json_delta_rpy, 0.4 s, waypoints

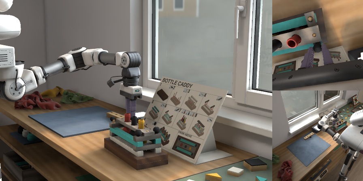R 637 -314 142, 0 1 -100, 11 99 1, 23. Base. Camera -252 -1673 538, 55 82 -18, 83 -56 0

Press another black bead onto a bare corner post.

{"arm": {"position": {"x": 0.3, "y": 0.4, "z": -13.1}, "grip": 0.00}, "base": {"forward": 0.0, "left": 0.2, "turn_left": 0.0}}
